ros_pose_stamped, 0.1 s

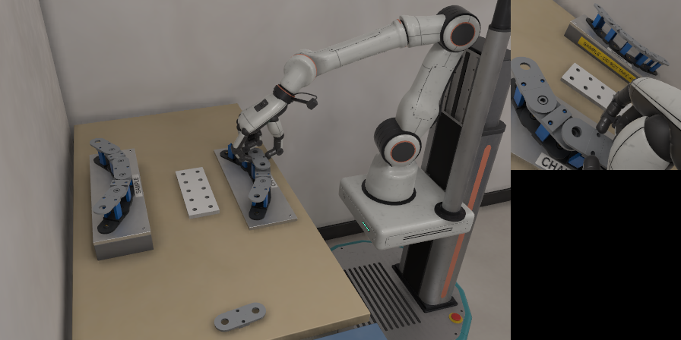R 484 -37 73, 0 2 -100, 100 3 0, 22, tips 24 37 155, 24 97 157, 9 64 89, -14 60 79, -31 59 72. Base. Camera 809 1116 828, -22 -81 -55, -96 27 0
pose: {position: {x: 0.4839, y: -0.0371, z: 0.0726}, orientation: {x: -0.698, y: -0.716, z: -0.006, w: 0.005}}
gripper: {position: 0.0225}
thumb: {thumb_x: 0.0239, thumb_y: 0.0365, thumb_z: 0.1548}
index: {index_x: 0.0242, index_y: 0.0965, index_z: 0.1566}
middle: {middle_x: 0.0090, middle_y: 0.0640, middle_z: 0.0890}
ring: {ring_x: -0.0142, ring_y: 0.0601, ring_z: 0.0795}
little: {little_x: -0.0310, little_y: 0.0593, little_z: 0.0721}
base: {forward: 0.0000, left: 0.0000, turn_left: 0.000}

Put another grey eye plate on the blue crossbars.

pose: {position: {x: 0.4842, y: -0.0368, z: 0.0672}, orientation: {x: -0.698, y: -0.716, z: -0.006, w: 0.005}}
gripper: {position: 0.0073}
thumb: {thumb_x: 0.0241, thumb_y: 0.0421, thumb_z: 0.1530}
index: {index_x: 0.0250, index_y: 0.0913, index_z: 0.1548}
middle: {middle_x: 0.0090, middle_y: 0.0641, middle_z: 0.0890}
ring: {ring_x: -0.0146, ring_y: 0.0598, ring_z: 0.0796}
little: {little_x: -0.0303, little_y: 0.0593, little_z: 0.0720}
